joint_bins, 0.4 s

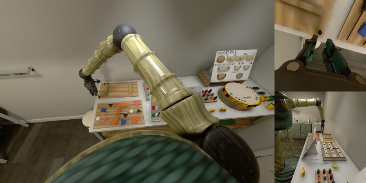R joints 105 1 36 74 -49 -48 -20, 840 55 87, -1 0 -100, -93 36 1, 26. Torso joints 824. Base. Head -27 50. Camera 120 -34 818, 58 -29 -76, -45 -89 0

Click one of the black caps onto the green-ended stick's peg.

127 127 128 125 129 127 128 59 128 128 128 128 128 128
